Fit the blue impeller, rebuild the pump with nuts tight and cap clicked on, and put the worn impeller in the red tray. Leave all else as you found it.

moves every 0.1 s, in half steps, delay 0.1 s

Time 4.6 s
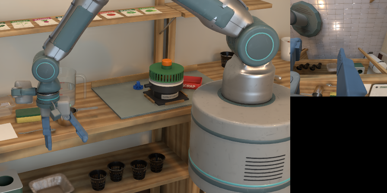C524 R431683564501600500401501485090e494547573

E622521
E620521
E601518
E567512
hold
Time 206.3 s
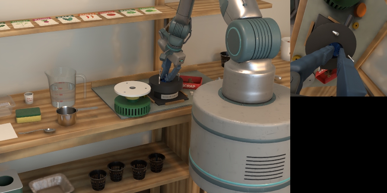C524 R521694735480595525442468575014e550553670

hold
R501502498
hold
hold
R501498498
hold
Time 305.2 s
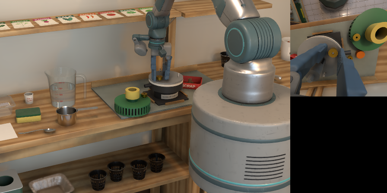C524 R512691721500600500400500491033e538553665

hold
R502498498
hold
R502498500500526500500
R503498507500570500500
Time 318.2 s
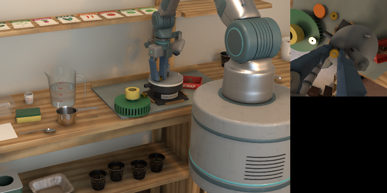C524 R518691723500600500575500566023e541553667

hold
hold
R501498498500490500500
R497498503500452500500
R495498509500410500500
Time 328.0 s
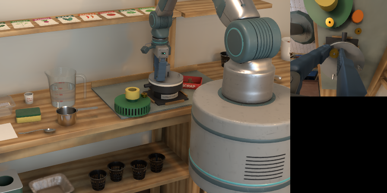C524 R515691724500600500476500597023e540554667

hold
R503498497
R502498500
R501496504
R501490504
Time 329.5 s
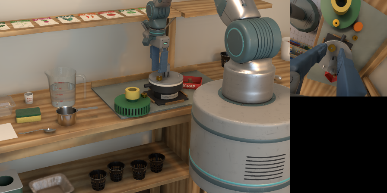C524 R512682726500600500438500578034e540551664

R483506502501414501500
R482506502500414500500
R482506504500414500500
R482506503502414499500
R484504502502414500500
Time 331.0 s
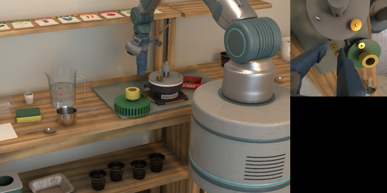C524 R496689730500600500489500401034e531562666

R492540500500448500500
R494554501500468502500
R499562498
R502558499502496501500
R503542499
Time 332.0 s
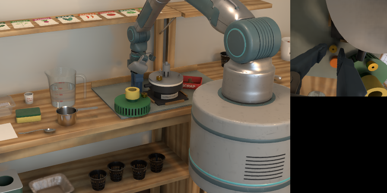C524 R493708730500600500530500405034e527577670

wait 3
R501504498
R501514498
R503524499
R503524499
R502518501
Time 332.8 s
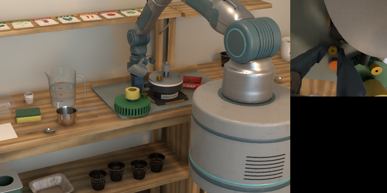C524 R493712730500600500530500405034e527580671

R501510498
R500502500
R501498503
hold
R501496503
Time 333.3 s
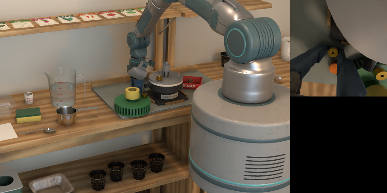C524 R493715731500600500530500405034e526583672

hold
R501498498500500500484
hold
hold
hold
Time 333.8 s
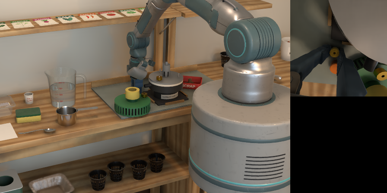C524 R493715731500600500530500405023e526583672

R503496499
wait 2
R503488499
R503476499
R503454499
R503434499
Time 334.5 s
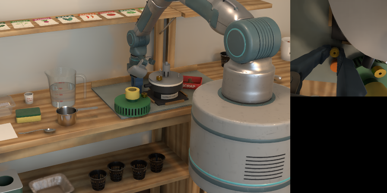C524 R493712731500600500530500405023e527582671

R501422498
R503418499
R508418501498492499500
R518422504498482499500
R533438509498464499500
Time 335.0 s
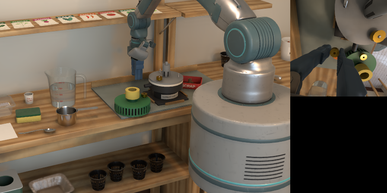C524 R494692732500600500534500406023e529567668

R545452516500448500500
R557466521500436500500
R560474521500430500500
R562476522500428500500
R562478522501428499500
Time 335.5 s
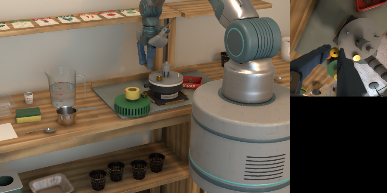C524 R506682737500600499577500436023e537559668

R558482520502432499500
R552490518502440499500
R538506511500456500500
R524518506500474500500
R511520502500488500500
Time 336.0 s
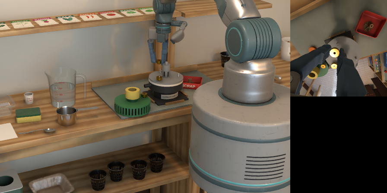C524 R519681741500600499598500483023e545557670

R504510501
R502504498
R502500498502500500500
hold
R502496498
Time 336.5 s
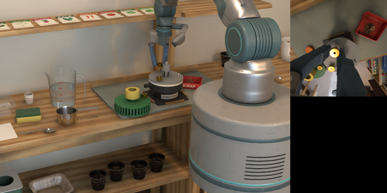C524 R520684742500600500599500486023e545559672

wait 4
R502498500500500498500
R505500503497500496500
R505500507497500496500
R505500509499500496500
R505502505
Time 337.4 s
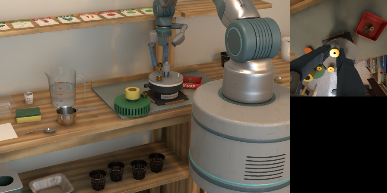C524 R520684743502600499599498486023e544561672

R502506502
R502508498
R502510498
R502508498
R502508498
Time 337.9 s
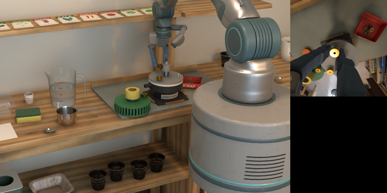C524 R520687744503600499599496486023e544564673

R502508498
R502508498
R502508498
R502508498
R502506498
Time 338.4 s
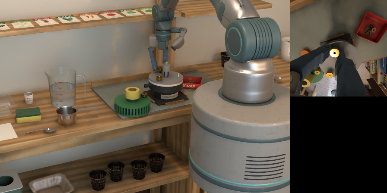C524 R520689744503600499599496486023e544566674

hold
hold
R499498494501546504492
R496498490503592508500
R495498489504614505500
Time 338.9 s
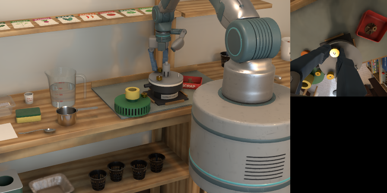C524 R520690744503600499597497474023e544566674

R494498492502614504500
R491498492503616500500
R491498495502614501500
R490498497501614503500
R490498499501614502500
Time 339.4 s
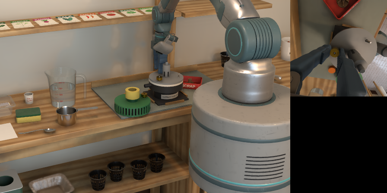C524 R518690742500600500527500404023e543564673

R490498501500614502500
R490498503500614502500
R493498505501614502500
R495498508501614502500
R497498508501614501500
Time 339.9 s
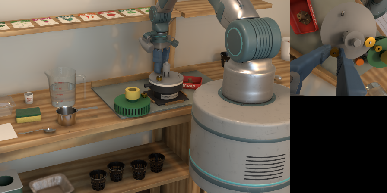C524 R515690743500600500438500421023e542566674

R499498509502608501500
R500498504502568501500
R500498500502526500500
hold
hold
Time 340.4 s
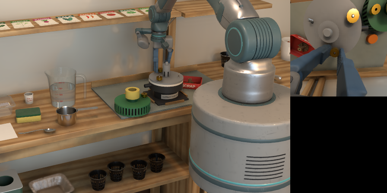C524 R515691745500600500400500492023e542568674

R500498498500500502510
hold
R502498498
hold
R502496496500492500500
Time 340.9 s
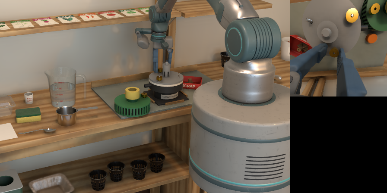C524 R514691745500600500400500493033e542568674

R501496490500452500500
R499494484502410500500
R503494484502390500500
R510494487501386498500
R515498489501386498500
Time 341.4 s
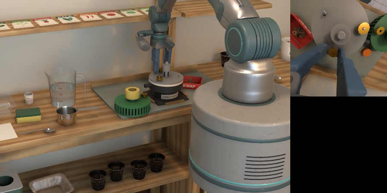C524 R514690743499600500418500443033e542565673

R514498492500386500500
R515498494500386500500
R516496497500386500500
R518496498500386500500
R524498500500386500500
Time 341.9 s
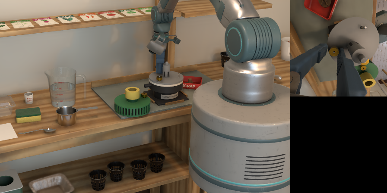C524 R517690741500600500508500400033e543564673

R517496505500386500500
R511498509501386498500
R508498512501386498500
R506498511500394500496
R503498505500432500500
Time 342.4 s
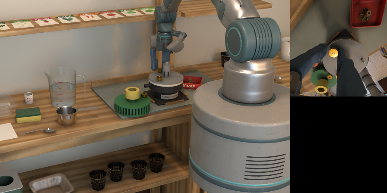C524 R521690743500600500590499457033e545565674

R498496500500474502482
R498496498
hold
hold
R501496496502508500500
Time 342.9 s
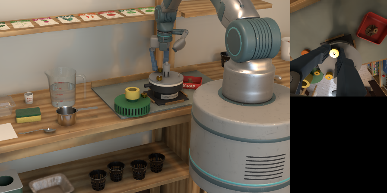C524 R521690744500600499599500486024e545566675

R499496494502546500500
R496496490500588502500
R495496489499610502500
R493496490499614503500
R490496490501616502500
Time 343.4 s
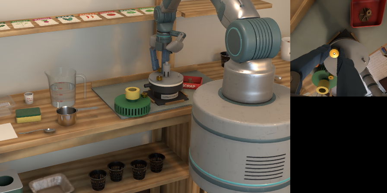C524 R520690743500600499579499438024e544565674

R491496492500614500500
R489496494499614502500
R488496497501614502500
R490496499500614502500
R490496503502616502500
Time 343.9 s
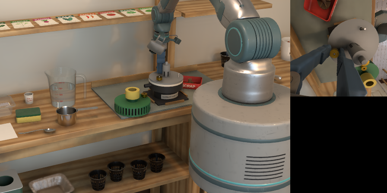C524 R517691742500600499486499401023e543565673

R491496505503614501500
R493496507500614500500
R496496510500614500500
R499496509502606501510
R500496506502568501500
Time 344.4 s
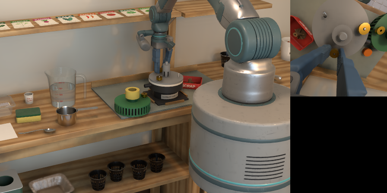C524 R515691743500600499407500463023e542567674

R502496502502526500500
hold
R504498496500492500500
R503498490500454500500
R501498486500412500500
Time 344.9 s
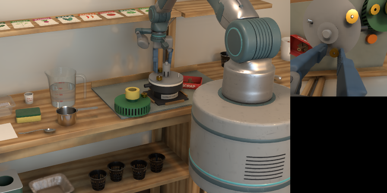C524 R514690745500600500400500491033e542567674

R503496484500390500500
R508496486500386500500
R514498487500384500500
R516498491501386499500
R516498495502386499500
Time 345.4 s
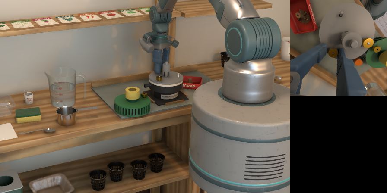C524 R515691741500600500448500414033e542565673

R516496497500386500500
R520496500500386500500
R526498502500386500500
R519496506499386502500
R510498508500384500500
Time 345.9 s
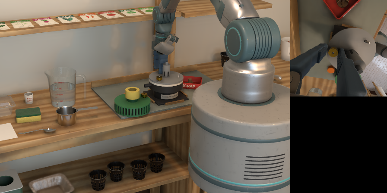C524 R519690742500600500547500412033e544563673

R508498509500384500500
R508498511502394499496
R503498507502432499500
R498498500500474500482
hold
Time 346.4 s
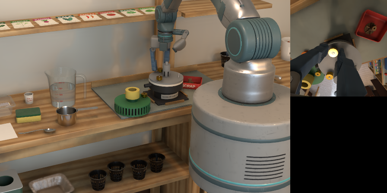C524 R521691744500600500599499484029e545565674

hold
R502496498
R501496496500508502500
R499496492500548502500
R496496488500590502500
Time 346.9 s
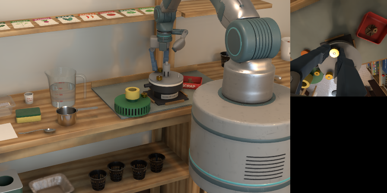C524 R521691744501600499599499484024e545566675

R495498489501610502500
R493498490501614502500
R491498492503616500500
R491498492502614501500
R491498495501614503500
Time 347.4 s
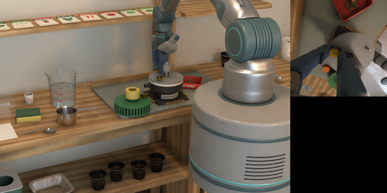C524 R519691742501600499555499417024e544565674

R490498497501614502500
R492498499502614502500
R492498501502616500500
R492498503500616500500
R496498505501614502500
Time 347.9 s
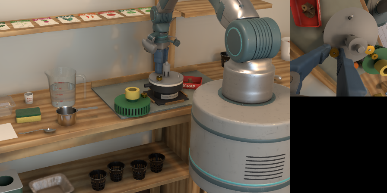C524 R516691742500600500447500415024e542565673

R497498506501614501500
R499498504500608500500
R501498503500568500500
R503498496500526500500
hold
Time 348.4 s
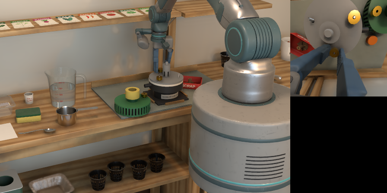C524 R514691745500600500400500491024e542567674

hold
R502496498
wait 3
R502496498500500500510
R502496498500500500509
hold
hold
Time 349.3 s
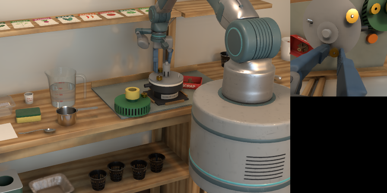C524 R514691745500600500400500493034e542567674

R502498496500496500500
R501498492500462500500
R501498486500418500500
R503496484500392500500
R508496486500386500500
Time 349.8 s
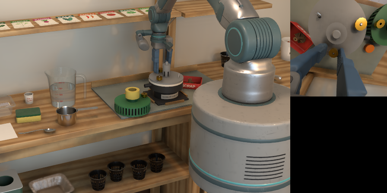C524 R514691743500600500411500455033e541567674

R513496487500386500500
R516498490500386500500
R516498495500386500500
R516498496500386500500
R518496499500386500500
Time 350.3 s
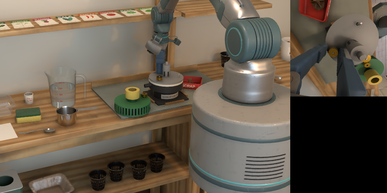C524 R517691741500600500494500400033e543564673

R522498499500386500500
R517496504502386500500
R512496508502386501500
R511498509500386500500
R513498513500388500496
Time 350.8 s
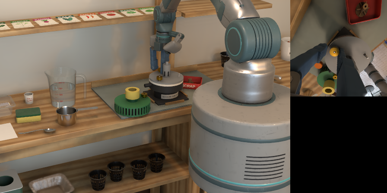C524 R520690742500600499583499444033e544564674

R507502510501422502500
R499500502502466501482
R495496497
R499494496500500500500
hold
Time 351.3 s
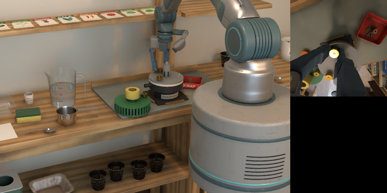C524 R521691745501600500599499486024e545566675

R499494496500504502500
R499494492500538502500
R496494488500582502500
R493496487500608502500
R492496486499616503500
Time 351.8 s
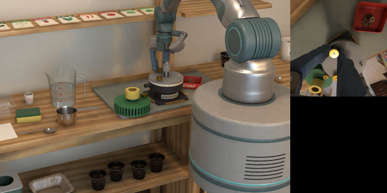C524 R520691744501600500591499459024e545565674

R490496490500618503500
R490496491500618500500
R490496494500614500500
R489496496499614502500
R490496499500614502500
